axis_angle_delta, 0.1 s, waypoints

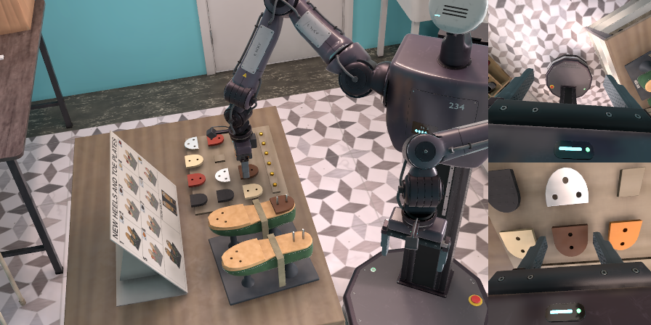R 145 -567 868, 0 0 -100, -83 -56 0, 72. L 510 35 1109, 0 0 -100, 0 -100 0, 110. Base. Camera 1447 171 2241, -64 -36 -67, -43 90 -8

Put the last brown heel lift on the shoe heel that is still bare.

right position: 0.0 0.0 -1.8; rotation: 0.67 0.74 -0.12 0.3
left position: 0.1 0.0 0.0; rotation: -0.65 -0.76 -0.02 0.1
base: 0.0 0.0 0.0
